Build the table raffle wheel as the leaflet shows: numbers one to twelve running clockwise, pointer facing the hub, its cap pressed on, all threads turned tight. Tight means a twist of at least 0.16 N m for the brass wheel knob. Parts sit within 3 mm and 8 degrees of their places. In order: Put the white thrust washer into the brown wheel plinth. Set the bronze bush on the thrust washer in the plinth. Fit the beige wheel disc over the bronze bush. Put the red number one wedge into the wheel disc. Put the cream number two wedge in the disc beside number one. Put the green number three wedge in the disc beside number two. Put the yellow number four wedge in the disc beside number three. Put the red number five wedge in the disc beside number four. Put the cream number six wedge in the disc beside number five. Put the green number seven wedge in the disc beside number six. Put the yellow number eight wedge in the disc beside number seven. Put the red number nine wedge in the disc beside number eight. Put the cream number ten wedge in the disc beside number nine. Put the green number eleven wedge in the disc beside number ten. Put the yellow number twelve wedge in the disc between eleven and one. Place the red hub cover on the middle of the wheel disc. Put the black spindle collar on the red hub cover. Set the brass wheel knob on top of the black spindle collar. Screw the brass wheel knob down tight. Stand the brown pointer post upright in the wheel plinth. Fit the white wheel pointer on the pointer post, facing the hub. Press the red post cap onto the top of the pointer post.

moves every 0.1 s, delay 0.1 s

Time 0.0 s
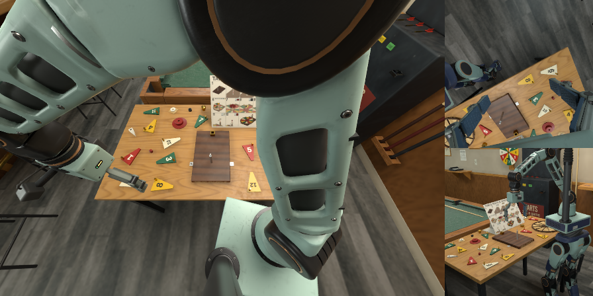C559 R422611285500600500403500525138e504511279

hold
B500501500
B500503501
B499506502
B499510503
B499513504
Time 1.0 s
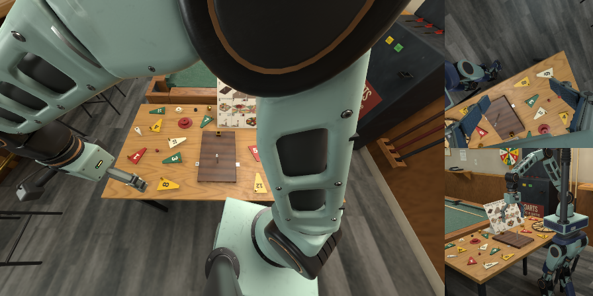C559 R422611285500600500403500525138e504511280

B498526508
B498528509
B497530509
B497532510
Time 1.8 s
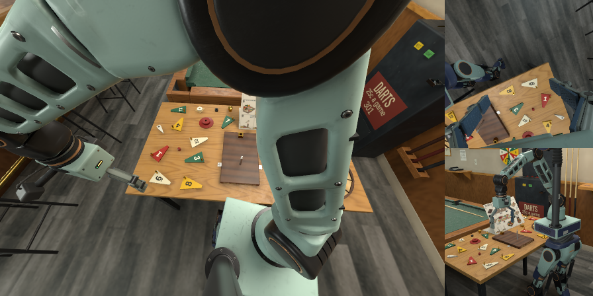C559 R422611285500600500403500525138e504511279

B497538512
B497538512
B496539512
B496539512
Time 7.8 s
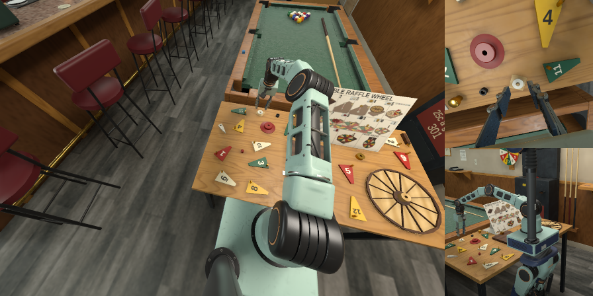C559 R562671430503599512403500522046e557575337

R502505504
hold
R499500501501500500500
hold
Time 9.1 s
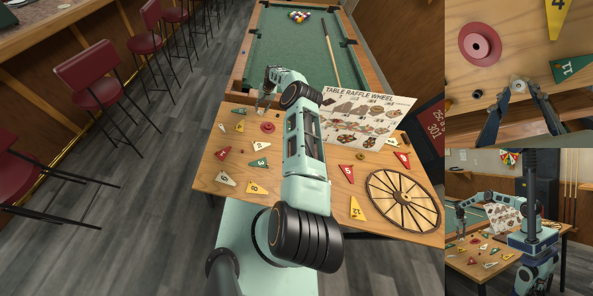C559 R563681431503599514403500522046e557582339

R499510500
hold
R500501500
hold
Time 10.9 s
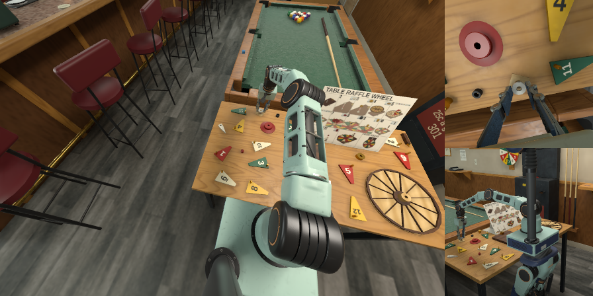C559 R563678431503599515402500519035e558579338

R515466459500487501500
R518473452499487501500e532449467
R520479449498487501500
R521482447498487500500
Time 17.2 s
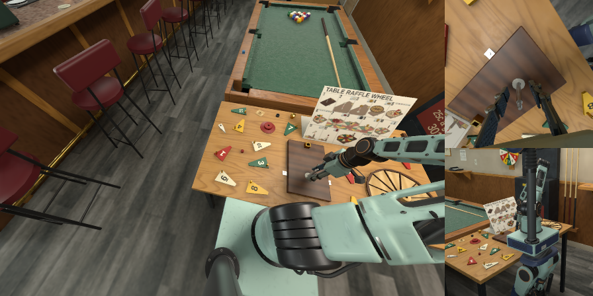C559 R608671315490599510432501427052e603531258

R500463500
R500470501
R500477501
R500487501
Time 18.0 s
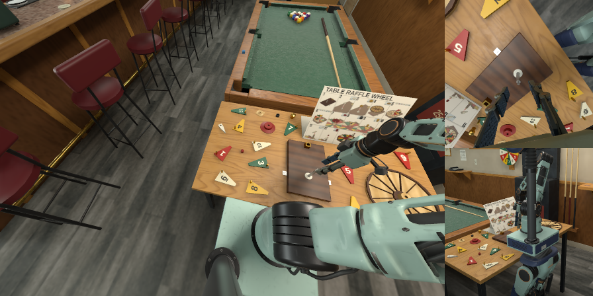C559 R608652315489599510432500427052e593521250

B500498500
B499494500
B498490500
B498487500
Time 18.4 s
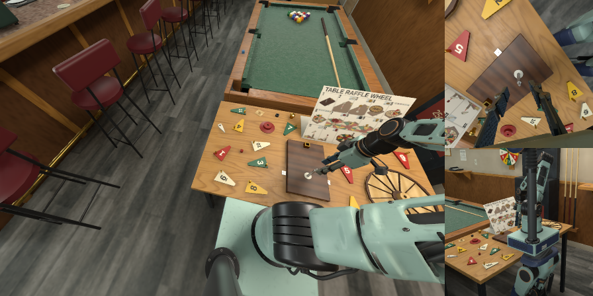C559 R608652315489599510432500427052e592521250

B497483500
B497480500
B496477500
B495473499
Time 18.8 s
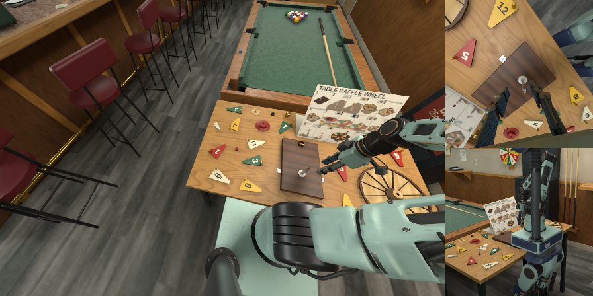C559 R608652315489599510432500427052e592521251

B495470499
B495469500
R500500500 B495467500
B494466500
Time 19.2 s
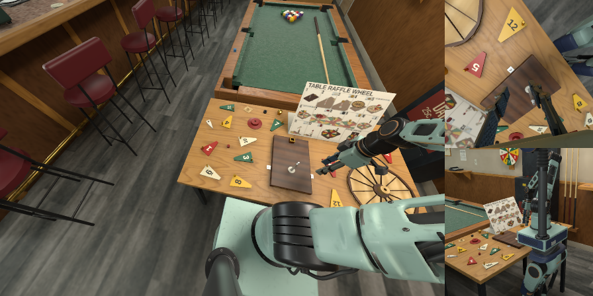C559 R608652315489599510432500427052e591521251

B494464500
B494463500
B494462499
B493462499
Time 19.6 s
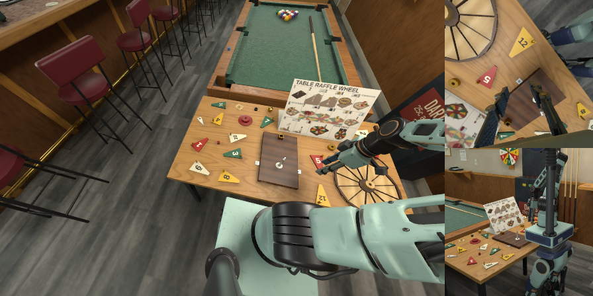C559 R608652315489599510432500427052e591521251

B493462500
B494463500
B494466500
B494467500
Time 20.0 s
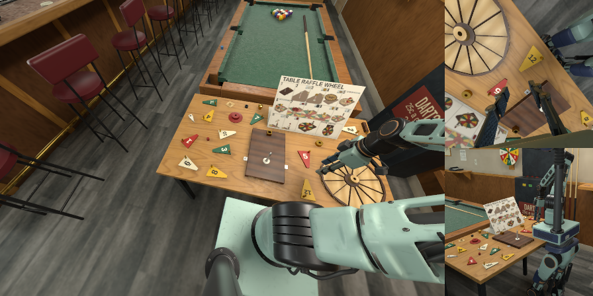C559 R608652315489599510432500427052e591521251

B495468499
B495470499
B495473500
B496476500
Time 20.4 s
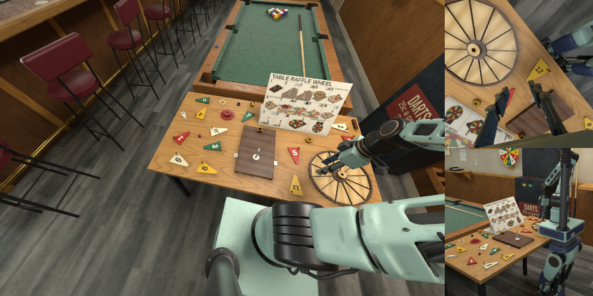C559 R608652315489599510432500427052e591521250

B497479500
B497482500
B498486500
B498490500
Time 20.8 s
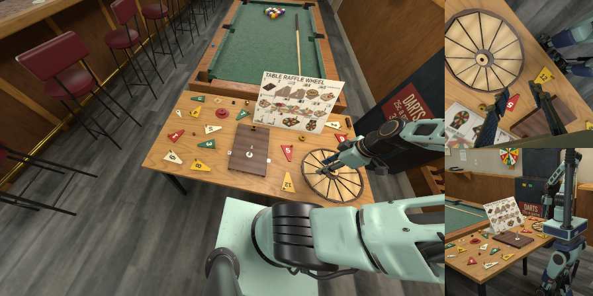C559 R608652315489599510432500427052e592521250

B499494500
B499497500
hold
hold
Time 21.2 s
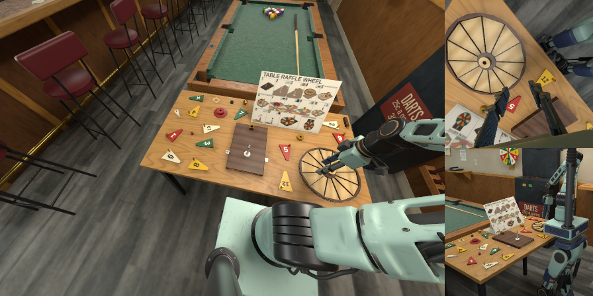C559 R608652315489599510432500427052e593521250

hold
hold
R501498511499500499508
R502497524498500498500
R503503538498500498500
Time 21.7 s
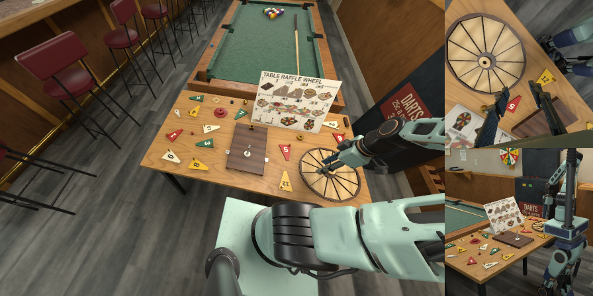C559 R608652317490599510432500427053e593521252

R505510550498500498500
R505515556498500498500
R505517559498500497500
R505519559498500496500
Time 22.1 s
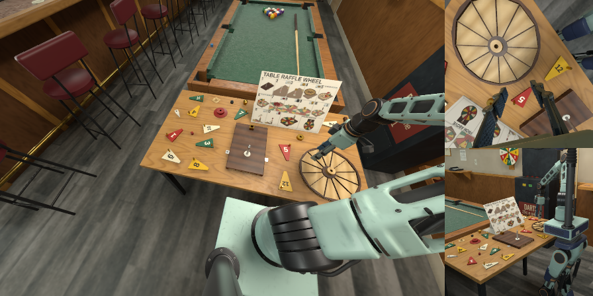C559 R610655337492600506432499426060e598528269

R505520560498500496500e506535550
R505521557499500497500e504537546
R505522553499500497500
R504521545499500497500
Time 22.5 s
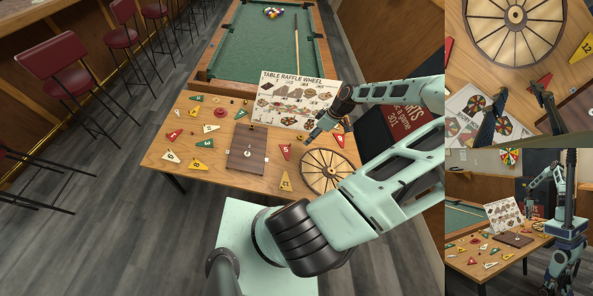C559 R612663363496600502432499426060e602543291

R503518534500500497500
R503515521500500498500
R502512509500500498500
R502507504
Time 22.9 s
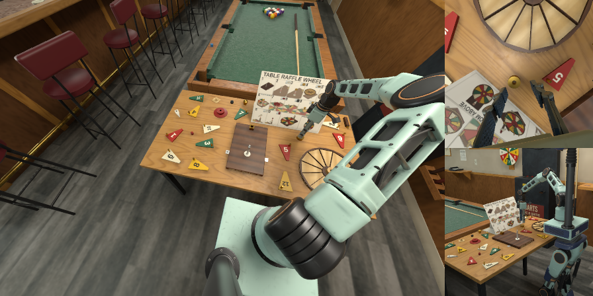C559 R614672378499600499432499426060e600556305

hold
hold
hold
hold
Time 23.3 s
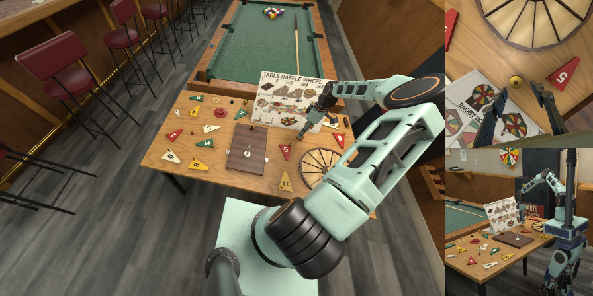C559 R614674379500600500432500426060e599558306

R503508500
R506516501
R505520502
R503520501
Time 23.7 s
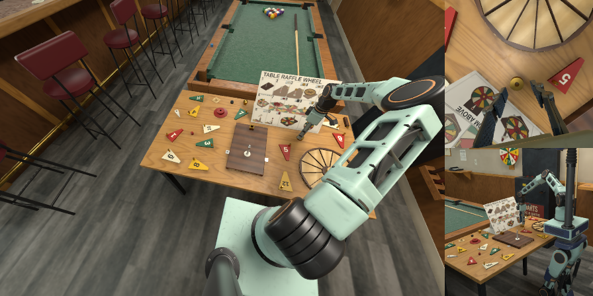C559 R616677379500600500432500426060e600560307

R502516501
R501511500
hold
R500501500
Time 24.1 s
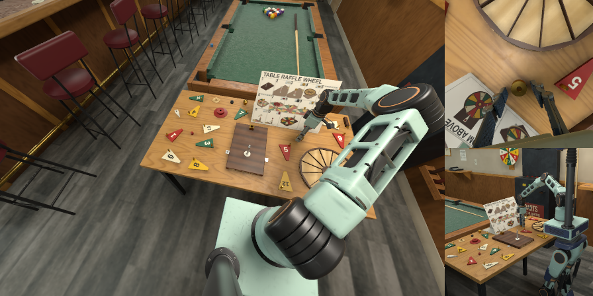C559 R617684380500600500432500426060e600565309

hold
R500500500500500500466
hold
hold
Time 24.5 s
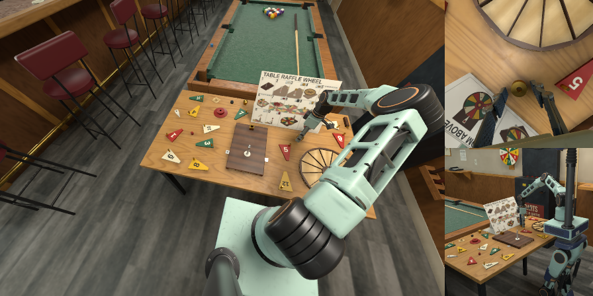C559 R617684380500600500432500426058e600565309

hold
hold
hold
hold
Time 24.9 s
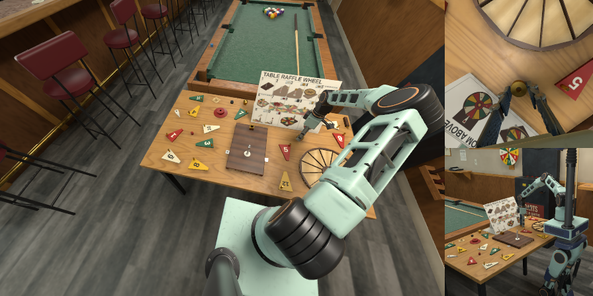C559 R617684380500600500432500426039e600565309

hold
R499489499
R495476498
R484465496e496472489
R472461493
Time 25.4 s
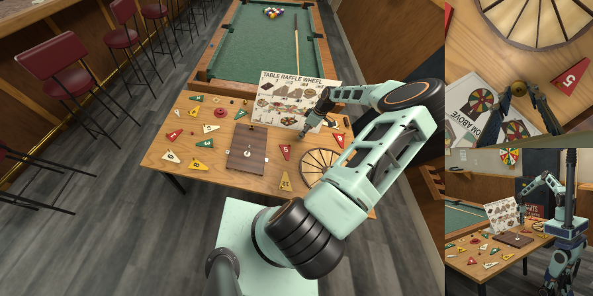C559 R615678379500600500432500426039e600561308

R461462489
R453467487
R448473486
R445477486
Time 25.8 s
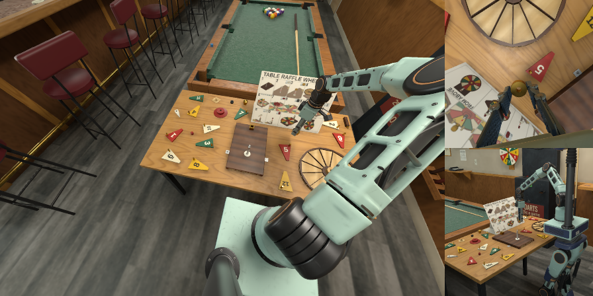C559 R597662374501600501432501426039e594544302

R444480485
R443482484
R443485484e478478495
R443487485
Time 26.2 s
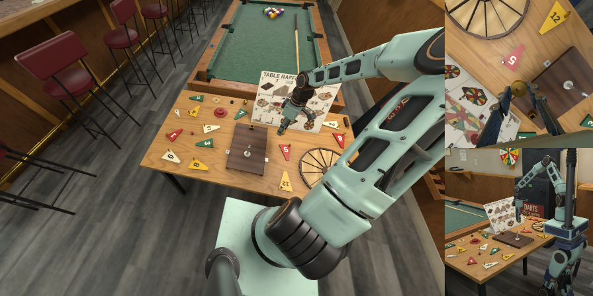C559 R572654367501600501432501426039e582530300

R443489485
R443491485
R444494484
R448497485
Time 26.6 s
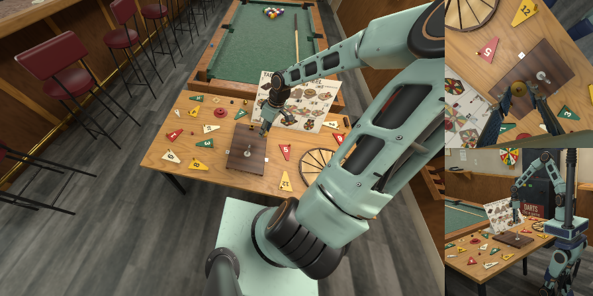C559 R547650361501600500432501426039e571522299

R457500488
R467504491
R479508494
R490509497
